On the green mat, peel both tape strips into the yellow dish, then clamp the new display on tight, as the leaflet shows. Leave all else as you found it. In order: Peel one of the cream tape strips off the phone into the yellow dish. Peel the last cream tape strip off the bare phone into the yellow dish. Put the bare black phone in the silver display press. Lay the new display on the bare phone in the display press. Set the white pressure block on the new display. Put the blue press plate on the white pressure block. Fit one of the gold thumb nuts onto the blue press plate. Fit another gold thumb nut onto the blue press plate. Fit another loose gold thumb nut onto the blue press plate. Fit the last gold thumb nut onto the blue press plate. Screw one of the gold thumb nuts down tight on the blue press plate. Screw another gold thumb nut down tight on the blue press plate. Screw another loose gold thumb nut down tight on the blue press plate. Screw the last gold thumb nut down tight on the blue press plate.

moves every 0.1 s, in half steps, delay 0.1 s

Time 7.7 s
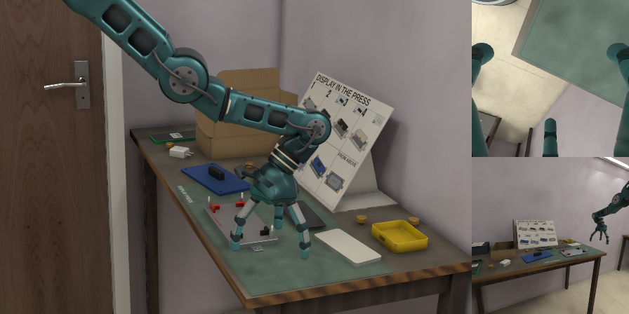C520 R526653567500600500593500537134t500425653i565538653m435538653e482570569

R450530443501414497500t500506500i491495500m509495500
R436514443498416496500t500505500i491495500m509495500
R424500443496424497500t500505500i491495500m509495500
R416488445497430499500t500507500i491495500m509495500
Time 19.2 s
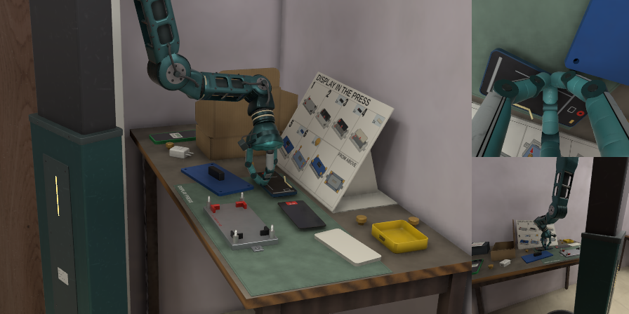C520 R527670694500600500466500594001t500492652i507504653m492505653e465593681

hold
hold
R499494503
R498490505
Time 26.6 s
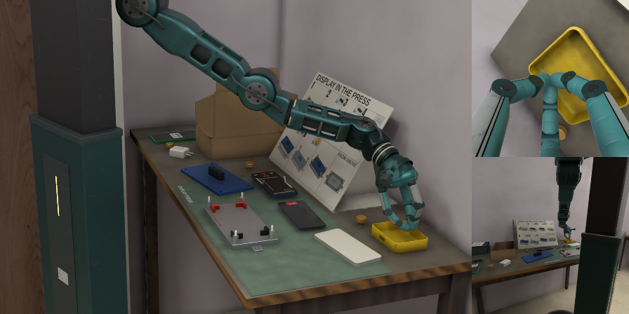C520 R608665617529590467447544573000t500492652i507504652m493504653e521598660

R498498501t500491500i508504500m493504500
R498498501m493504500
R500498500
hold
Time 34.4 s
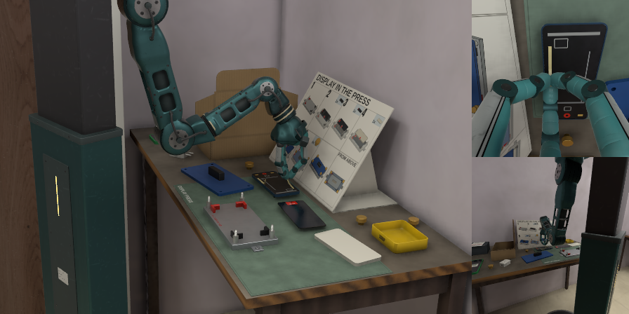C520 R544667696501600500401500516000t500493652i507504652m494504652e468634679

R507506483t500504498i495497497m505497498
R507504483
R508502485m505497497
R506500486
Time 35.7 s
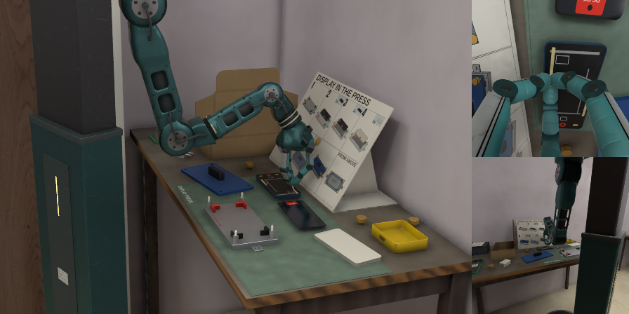C520 R547667689501600500401501516000t500493652i507504652m493504652e469634677

R502468499500502500500
R507446492496506497500
R517430480492512493500
R537434455490520489500
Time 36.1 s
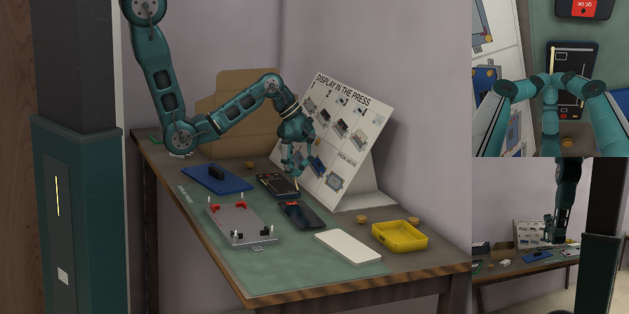C520 R548657687503600497402504520000t500493652i507504652m493504652e474633678

R558450431490526489500i494498496m506496496
R570470413490528489500i494498497m506496497
R575486411490528489500i494498497
R575494411491528487500i493498497m506496496
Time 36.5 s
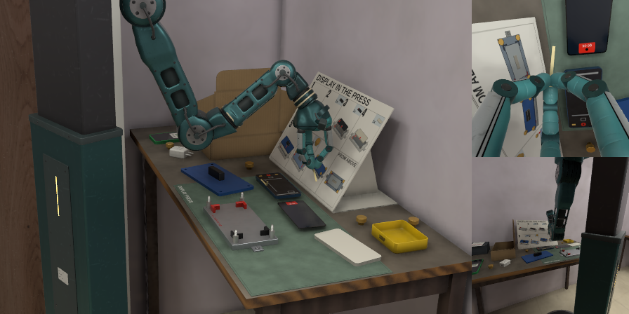C520 R562650670509599490408513538000t500493652i507504652m493504652e484629677

R575496411493526486500t500505498i492497496m507496496
R577496410493526486500t500506497i491497495m508495495
R578496412493526486500i491497495
R580496412492526484500i491497495
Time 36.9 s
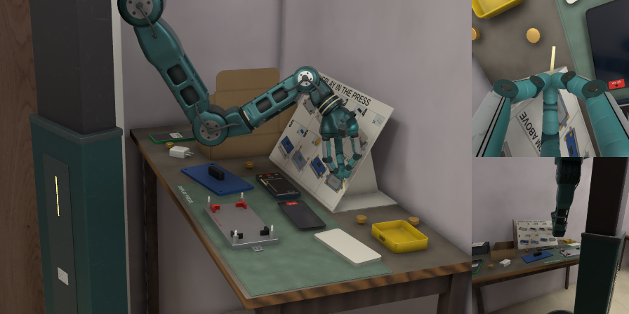C520 R576649653515597483417521552000t500493652i507504652m493504652e492626673

R581498414493526483500i492497495
R582500416493526483500i492497496m507495496
R579506418493526483500i492497496
R574524425492526481500i492497496
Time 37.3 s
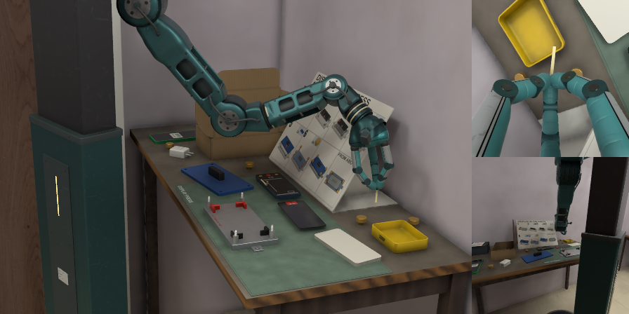C520 R595649633521594474434533567000t500493652i507504652m493504652e507615667

R566544436493524479500i492497496m508495495
R544558459493518483500i492498496
R520564483493510488500i492498496
R505558497496504493500i492498496
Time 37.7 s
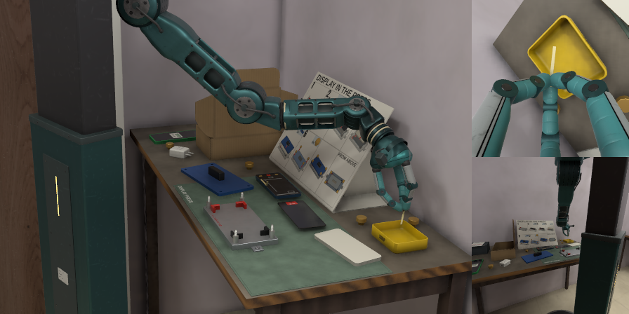C520 R605658623527591468447542573000t500493652i507504652m493504652e514608664

R499544503t499505498i492498496
R499524503t499503499i494499498m506497497
Ri494499498
Ri494499497m506496496
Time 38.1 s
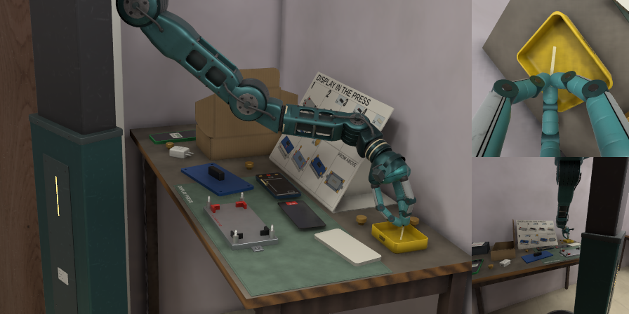C520 R605665623528590466448544573000t500493653i507504652m493504652e516606664

Ri494499497
Rt500503499i495499498m505497497
Rt500501499i498500499m502499499
R500498500t500499500i501500500m499500500
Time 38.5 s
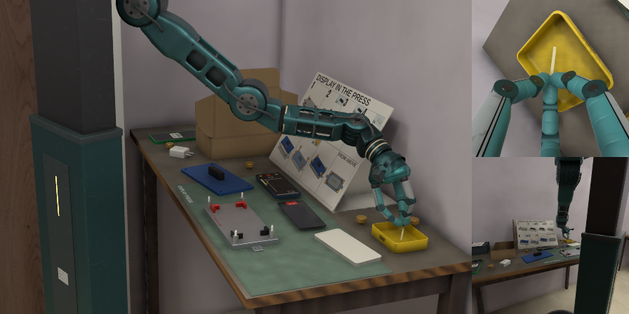C520 R605665623529590467448544573000t500492653i507504653m493504652e516606664

Rm499501500
R500498500t500498500i502501500m498501500
R500496500t500497500i502501500m498501500
Rt500494500i504503500m496503500
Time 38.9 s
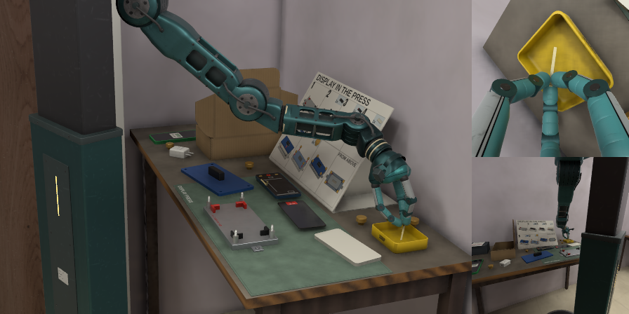C520 R605665623529590467448544573004t500490653i509505653m491505652e515606664

Rt500493500i506503500m494503500
hold
hold
hold
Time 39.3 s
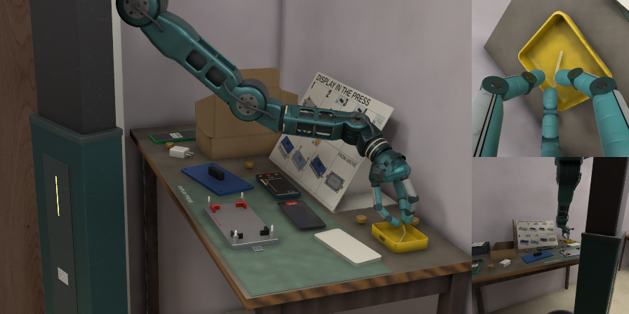C520 R605665623529590467448544573016t500483653i514508652m486508652e515606664

hold
hold
hold
R500478500t500502500i499499500m501499501
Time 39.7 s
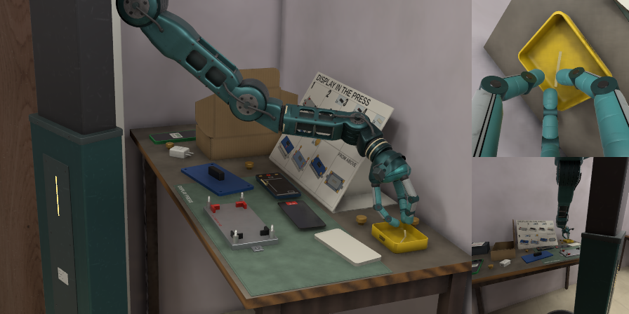C520 R605665623529590467448544573017t500483653i515508653m486508652e515606664

R497458504t500504498i496498498m503498499
R484442513503494505500t500501500i499499500m501499500
R468440528507488512500
R444450548507482517500
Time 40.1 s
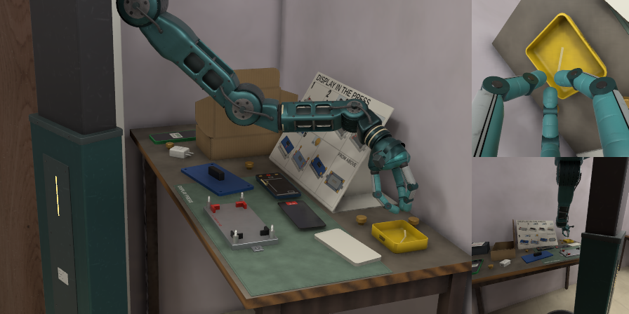C520 R602654626527591470444540572013t500485653i513508652m487507652e511611665

R425466567507478517500
R412482578507478517500
R410490579504478516500
R410494579506478515500
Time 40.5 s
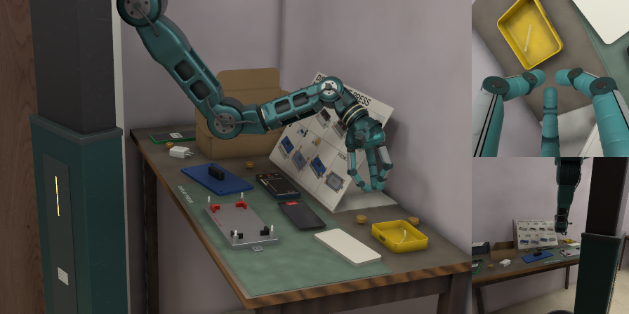C520 R587649639521595476431532565014t500484653i513508653m487507652e502619668

R410494579506478515500
R412494578505480513500
R413494580505480513500
R411494581507480512500
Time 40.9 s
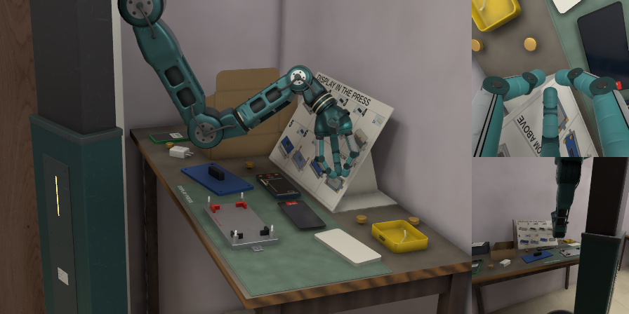C520 R569647655516597482419524554014t500484653i513508653m487507652e489627673

R411492581507478514500
R413492580507478514500
R413494580508478511500
R413498580508478511500
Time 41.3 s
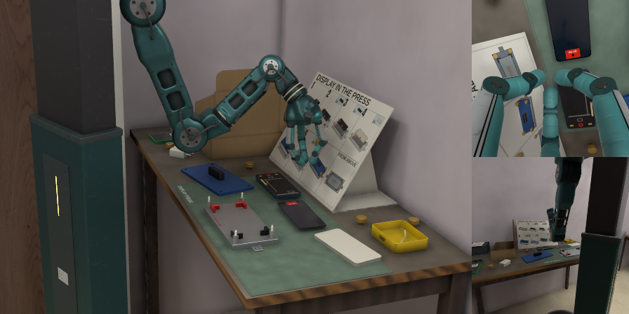C520 R550645672511599488410515541014t500484653i513508653m487507652e478632677

R416506581509478513500
R425524571510478515500
R440542557512480514500
R462546536510486511500
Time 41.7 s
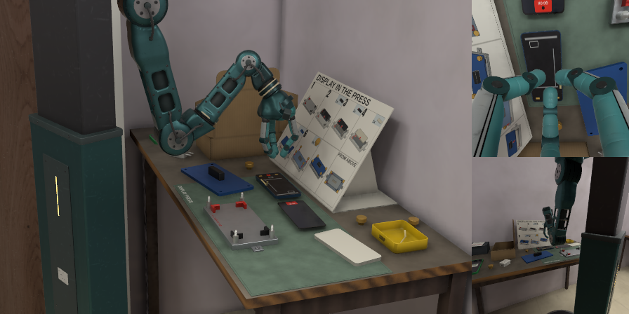C520 R532650689503600497403504524014t500484653i513508653m487507652e465635678

R485536515508492507500
R497520504
R500508500
hold
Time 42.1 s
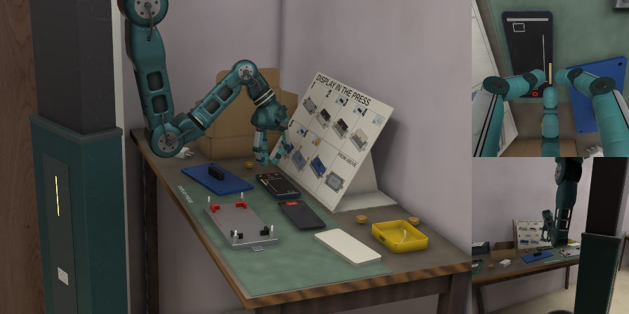C520 R530655691500600500402500521014t500484653i513508653m487507652e462635677

hold
R500520500
R500542500
R500552500500498500500
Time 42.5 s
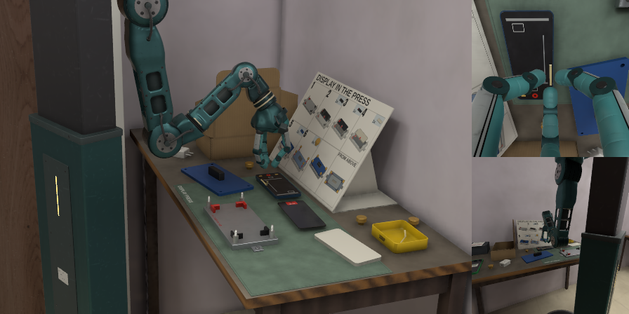C520 R530657691500600500402500521014t500484653i513508653m487507652e461636677

R501548502
R500538500
R500528500
R500522500
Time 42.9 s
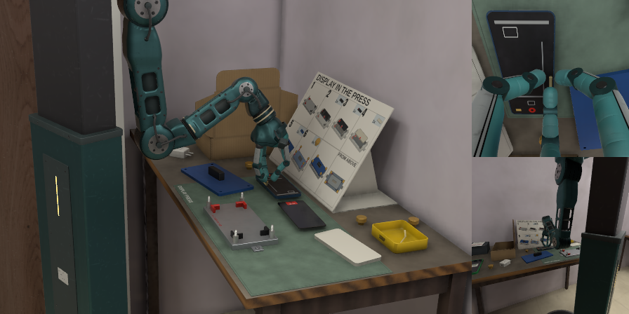C520 R530667691500600500402500520014t500484653i513508653m487507652e456636675

R500518500
R500512500
hold
hold
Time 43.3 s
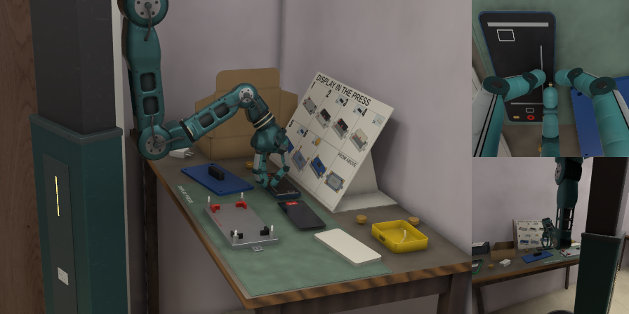C520 R530670691500600500402500520014t500484653i513508653m487507652e455636674

Rt500504500i497499500m502499501
Rt500506500i496497500m504498501
Rt500506500i495497500m504498500
Rt500506500i495497500m505497500
Rt500506500i495497500m505497500
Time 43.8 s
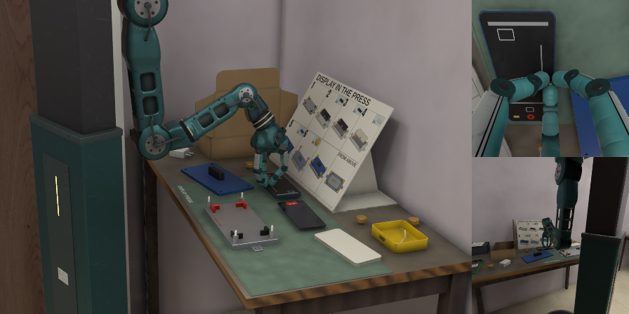C520 R530670691500600500402500520005t500490653i509505653m490506653e455636674

Rt500501500i499500500m505497500
Rt500504498i496498498m503498498
Rt500506496i493496495m506497496
Rm505497496
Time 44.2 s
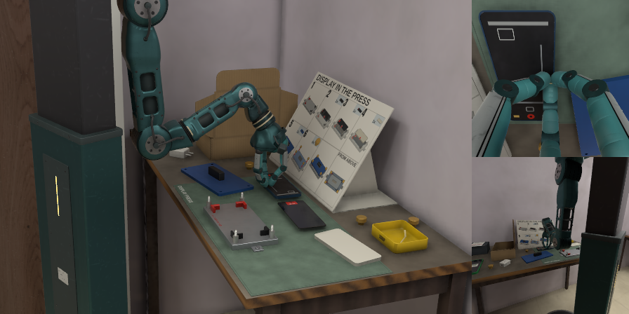C520 R530669691500600500402500520001t500491654i509505653m493504653e455636674

hold
Ri495497498m504498498
Rt500504498i496497498m503498498
hold
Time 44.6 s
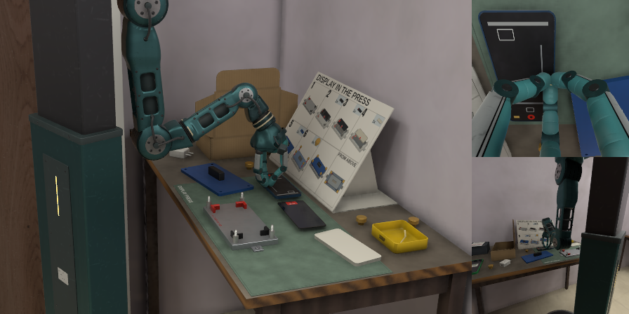C520 R530670691500600500402500520000t500492653i508504652m493504652e455636674

R500500500t500505497i495497497m505497497
R499494503
R498490505
R497486508t500505498i495497497
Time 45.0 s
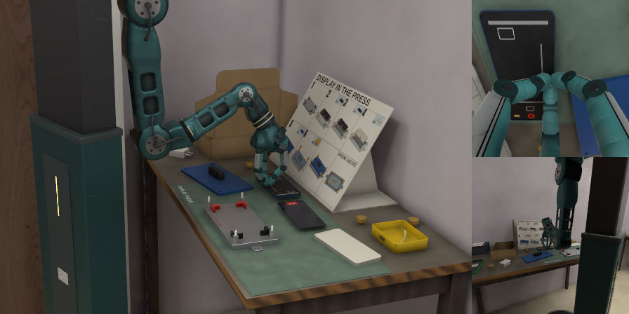C520 R530669692500600500402500520000t500493652i507504652m493504652e455636674

R497486508
R499484507
R497486508
R497492511
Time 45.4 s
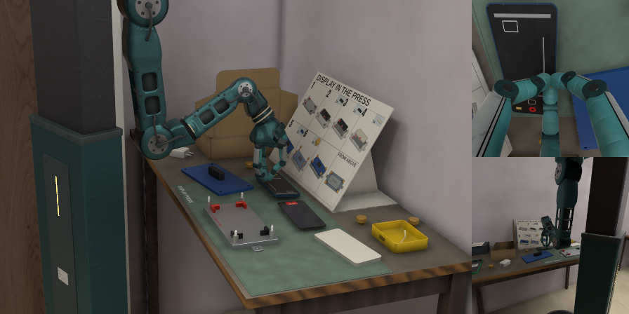C520 R529666693500600500402500520000t500493652i507504652m493504652e456636675

R495498512i495497497m507496496
R497504511t500505497i494497497m508495495
R497508511t500506497i493496497m509495495
R495508512
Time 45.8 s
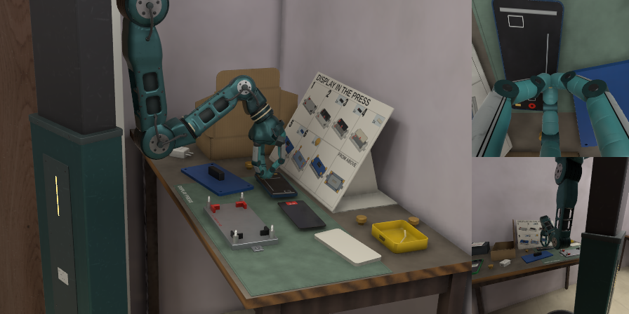C520 R529666696500600500402500520000t500494652i506504652m493504652e456636675

R496506514
R496506514
R495504516
R494502514
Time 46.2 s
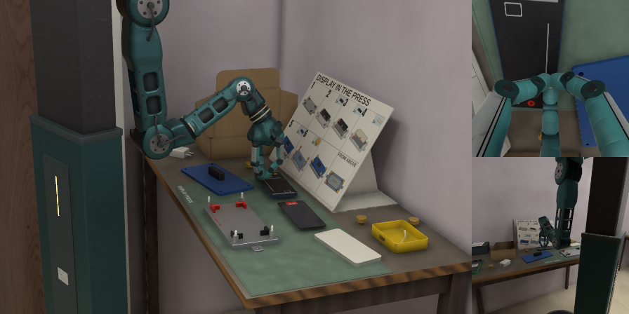C520 R527667699500600500402500520000t500494652i506503652m492504652e456636675

R494500514
R494500514
R496500514
R498500510
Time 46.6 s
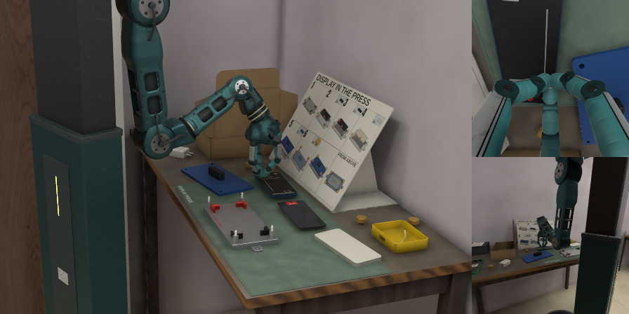C520 R526667702500600500402500520000t500494652i506503652m492504652e456636676

hold
hold
Ri494498496m509494494
R499498498t499505497i494498496m509494494
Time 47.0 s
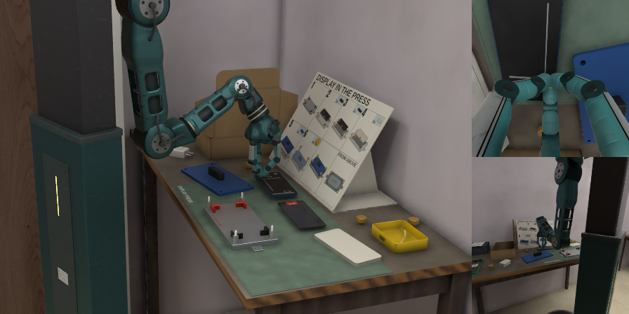C520 R526667702500600500402500520000t500494652i506503652m492504652e456636676

R500486500t499505497i494498496m509494494
R501468497497502499500t499505497i494498497m508494495
R509446491496506497500i494498497m508494495
R520434478493510495500t499505498i494498498m508494495
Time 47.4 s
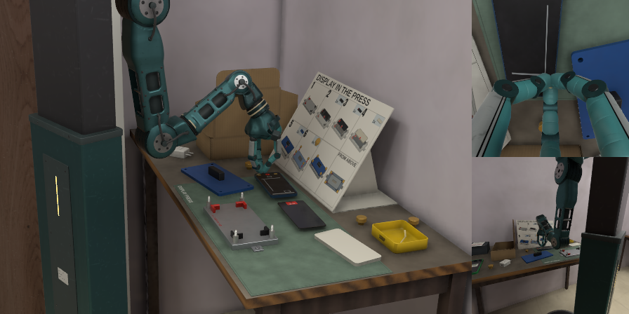C520 R527661701501600499402502521000t500494652i506504652m493504652e459636677

R540438452491516491500t499505498i494498497m509494495
R557450429490520489500t499505498i494498497m509494495
R570468413491522491500t499504498i496500498m507495496
R575482411491520491500t499504498i496499498m507495495
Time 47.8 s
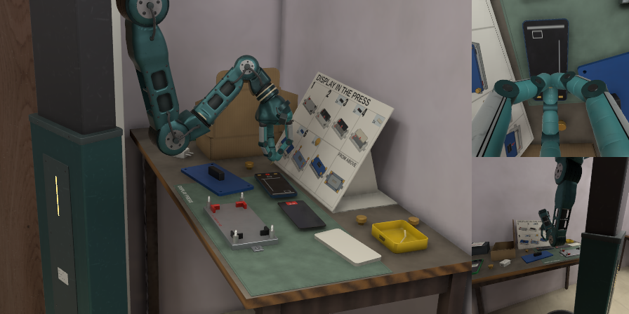C520 R536651691507600493406509532000t500494652i506504652m493504652e465635680

R577490410493520490500t499505498i495499498m508494495
R575494411493520490500t499505497i494498497m509493494
R575498411493520490500t499506497i493498497m510493494
R577498410493518488500t499506497i493498497m509493494
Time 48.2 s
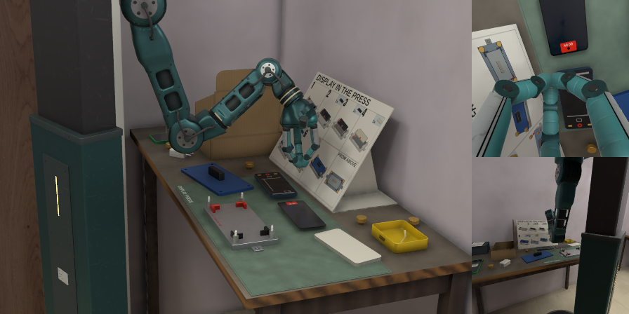C520 R552649671511599487412516545000t500494652i507504652m493504652e475633678

R579498409493518488500i493498497m509494495
R579498411494518489500t499505497i493498496m509494494
R580498412494520489500t499505497i494498496m509494494
R579498413493520488500t499505497i494499497m509493494
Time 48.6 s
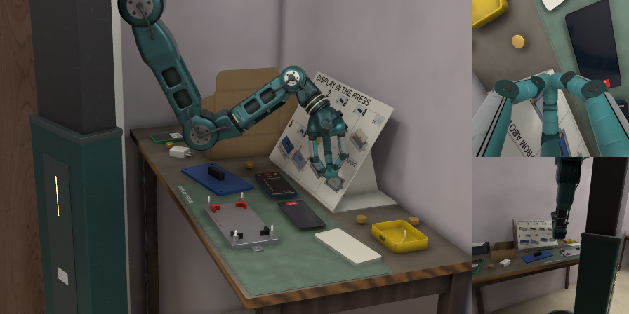C520 R568649652515597482420523556000t500494652i506504652m493504652e486629674

R579498413495518487500t499505497i494499497m509493494
R580498412495518487500t499505497i494499497m509494494
R581502414494520485500t499505497i494499497m509493494
R580512417494520485500t499505498i494499498m509493495
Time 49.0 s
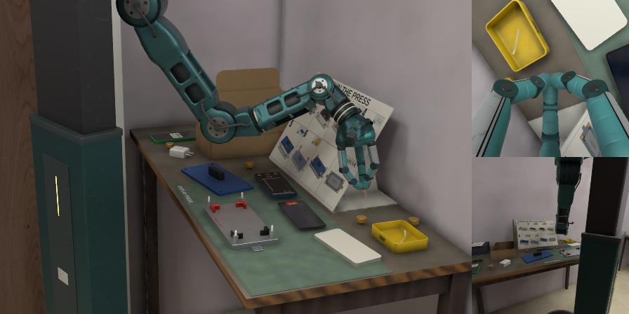C520 R585648633520595476431531565000t500493652i507504652m493504652e498622668

R575530424493520483500t499505498i494499498m509494495
R568546432492520481500t499505498i494499497m509493494
R545560456494514485500t499506498i493498497m509493494
R522564482496508488500t499505497i493498497m509493494
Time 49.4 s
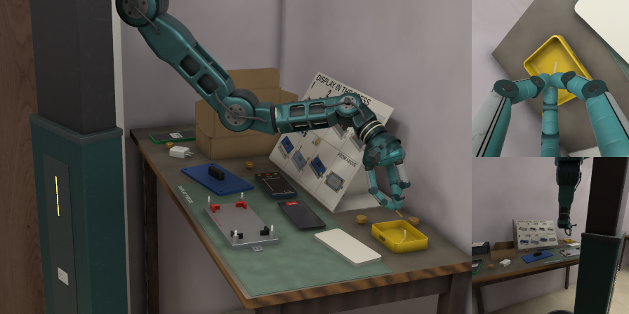C520 R600655617526591468445541573000t500493652i507504652m493504652e509612662

R506556499t499506497i494499497m509493494
R502542504498500496500t499505497i494499497m509493494
R500522504t499503498i496500498m506495496
R499510503i496500499m506495496
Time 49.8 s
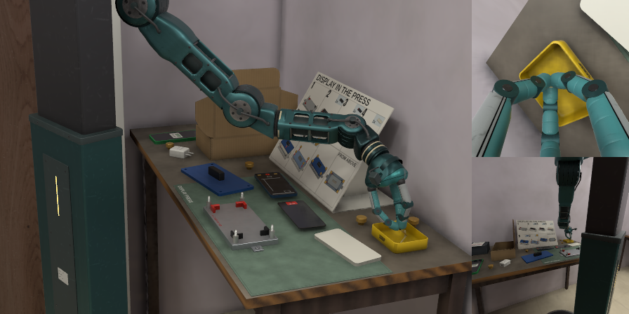C520 R601665616528590466448544574000t500493652i507504652m493504652e512609661

Ri496500498m507495495
Ri495500498m507494495
Rt500503499i496500499m505496497
R500498500t500501500i499500500m502499499
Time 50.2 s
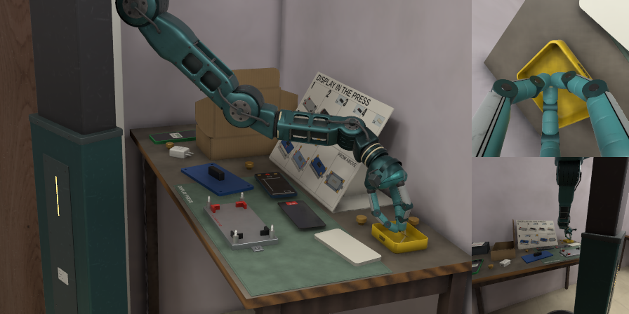C520 R601666616528590466448544573000t500493652i507504652m493504652e512609661

Rt500499500i501500500m499500500
R500496500i501501500m499501500
Rt500498500i502501500m498501500
R500496500t500497500i503501500m498501500
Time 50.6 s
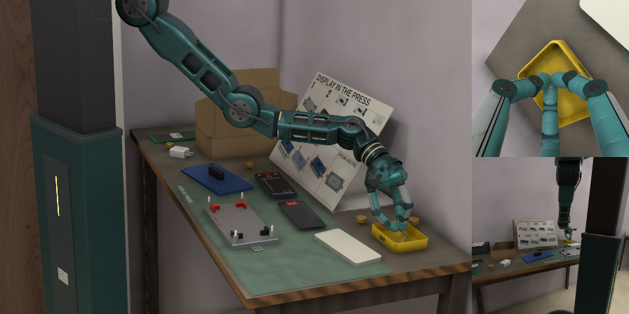C520 R601665616528590466448544573002t500491652i509505653m491505652e512610661

Rt500494500i505503500m495503500
Rt500493500i506503500m494503500
hold
Rt500497500
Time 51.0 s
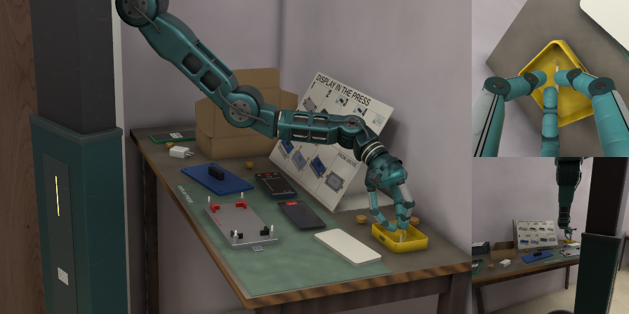C520 R601665616528590466448544573014t500485652i513508652m487508652e512610661

hold
hold
hold
hold
